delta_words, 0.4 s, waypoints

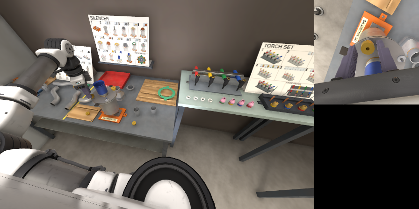R -359 384 416, -1 100 0, -47 0 88, 35. Base. Head 11 49. Camera 609, 0 75 66, 100 0 0

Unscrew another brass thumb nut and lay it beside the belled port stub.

R right 5 down 13 away 4 cw 30 close 35 B500500500 E500500
